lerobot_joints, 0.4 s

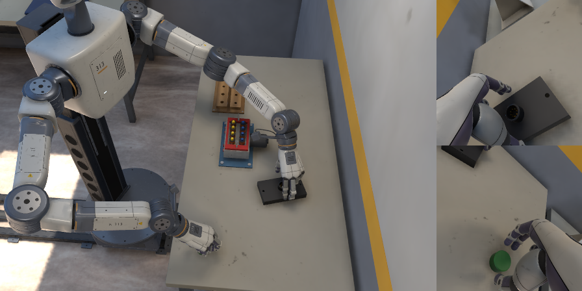R joints 77 59 -97 95 66 -38 25, 602 -281 35, 0 0 -100, 93 37 0, 50, tips 15 15 124, 24 79 125, 6 79 125, -10 40 66, -21 39 60. L joints 73 7 -73 34 88 -52 -34, 745 36 45, 0 0 -100, -62 78 0, 96, tips 16 10 123, 23 -99 126, 6 -104 125, -10 -40 66, -21 -39 59. Torso joints 723. Base. Camera 877 -721 1144, -28 57 -77, 89 45 0
{"right_j1.pos": 76.9, "right_j2.pos": 58.8, "right_j3.pos": -96.7, "right_j4.pos": 94.9, "right_j5.pos": 66.0, "right_j6.pos": -38.1, "right_j7.pos": 25.0, "right_grip.pos": 52, "right_thumb_x.pos": 15.0, "right_thumb_y.pos": 14.7, "right_thumb_z.pos": 124.3, "right_index_x.pos": 23.7, "right_index_y.pos": 79.1, "right_index_z.pos": 125.2, "right_middle_x.pos": 6.0, "right_middle_y.pos": 79.3, "right_middle_z.pos": 125.1, "right_ring_x.pos": -10.0, "right_ring_y.pos": 40.3, "right_ring_z.pos": 66.2, "right_little_x.pos": -21.3, "right_little_y.pos": 38.8, "right_little_z.pos": 59.7, "left_j1.pos": 73.0, "left_j2.pos": 6.8, "left_j3.pos": -72.6, "left_j4.pos": 33.6, "left_j5.pos": 88.0, "left_j6.pos": -51.9, "left_j7.pos": -33.9, "left_grip.pos": 100, "left_thumb_x.pos": 15.5, "left_thumb_y.pos": 9.7, "left_thumb_z.pos": 123.4, "left_index_x.pos": 23.5, "left_index_y.pos": -98.7, "left_index_z.pos": 126.4, "left_middle_x.pos": 6.3, "left_middle_y.pos": -103.6, "left_middle_z.pos": 125.3, "left_ring_x.pos": -10.0, "left_ring_y.pos": -39.9, "left_ring_z.pos": 66.0, "left_little_x.pos": -21.2, "left_little_y.pos": -39.0, "left_little_z.pos": 59.5, "t1.pos": 723.1, "forward.pos": 0.0, "left.pos": 0.0, "turn_left.pos": 0.0}

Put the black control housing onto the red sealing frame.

{"right_j1.pos": 75.1, "right_j2.pos": 58.0, "right_j3.pos": -96.7, "right_j4.pos": 93.8, "right_j5.pos": 64.2, "right_j6.pos": -36.2, "right_j7.pos": 25.9, "right_grip.pos": 52, "right_thumb_x.pos": 15.3, "right_thumb_y.pos": 14.5, "right_thumb_z.pos": 124.2, "right_index_x.pos": 23.6, "right_index_y.pos": 79.4, "right_index_z.pos": 125.1, "right_middle_x.pos": 6.0, "right_middle_y.pos": 79.3, "right_middle_z.pos": 125.4, "right_ring_x.pos": -10.2, "right_ring_y.pos": 40.5, "right_ring_z.pos": 65.7, "right_little_x.pos": -21.0, "right_little_y.pos": 38.9, "right_little_z.pos": 59.7, "left_j1.pos": 71.2, "left_j2.pos": 5.1, "left_j3.pos": -71.6, "left_j4.pos": 29.8, "left_j5.pos": 88.2, "left_j6.pos": -50.3, "left_j7.pos": -37.3, "left_grip.pos": 100, "left_thumb_x.pos": 15.4, "left_thumb_y.pos": 9.9, "left_thumb_z.pos": 123.3, "left_index_x.pos": 23.9, "left_index_y.pos": -103.4, "left_index_z.pos": 124.8, "left_middle_x.pos": 6.3, "left_middle_y.pos": -103.9, "left_middle_z.pos": 125.3, "left_ring_x.pos": -10.1, "left_ring_y.pos": -39.9, "left_ring_z.pos": 65.8, "left_little_x.pos": -21.3, "left_little_y.pos": -39.5, "left_little_z.pos": 59.1, "t1.pos": 723.2, "forward.pos": 0.0, "left.pos": 0.0, "turn_left.pos": 0.0}
